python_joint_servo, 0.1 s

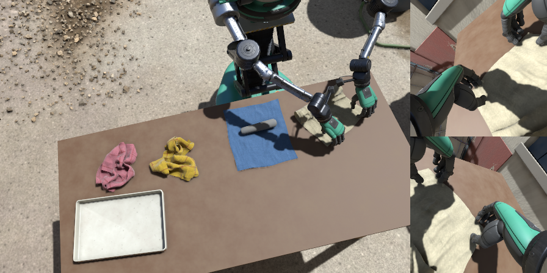R joints 85 -3 -89 41 79 -45 1, 650 113 830, 0 0 -100, 72 69 -1, 36, tips 15 21 124, 21 72 125, 4 72 126, -13 72 122, -27 75 109. L joints 61 58 -64 104 38 -68 62, 567 266 826, -1 0 -100, -97 -23 1, 30, tips 15 -25 124, 21 -70 125, 4 -72 125, -12 -73 122, -27 -75 109. Torso joints 226. Base. Camera 1146 -445 2154, -42 3 -91, 21 97 -7
right.servo_j([1.492, -0.055, -1.548, 0.713, 1.385, -0.785, 0.019])
right.gripper.move(0.036)
right.move_thumb(0.015, 0.021, 0.124)
right.move_index(0.021, 0.072, 0.125)
right.move_middle(0.004, 0.072, 0.126)
right.move_ring(-0.013, 0.072, 0.122)
right.move_little(-0.027, 0.075, 0.109)
left.servo_j([1.057, 1.010, -1.115, 1.813, 0.662, -1.192, 1.085])
left.gripper.move(0.030)
left.move_thumb(0.015, -0.025, 0.124)
left.move_index(0.021, -0.070, 0.125)
left.move_middle(0.004, -0.072, 0.125)
left.move_ring(-0.012, -0.073, 0.122)
left.move_little(-0.027, -0.075, 0.109)
torso.move(0.226)
base.move(0.000, 0.000, 0.000)

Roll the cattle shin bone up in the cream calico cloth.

right.servo_j([1.481, -0.059, -1.549, 0.703, 1.382, -0.775, 0.015])
right.move_middle(0.004, 0.072, 0.125)
right.move_ring(-0.013, 0.073, 0.122)
left.servo_j([1.049, 1.004, -1.118, 1.801, 0.653, -1.180, 1.087])
left.gripper.move(0.033)
left.move_thumb(0.015, -0.021, 0.125)
left.move_index(0.021, -0.073, 0.126)
left.move_middle(0.004, -0.072, 0.126)
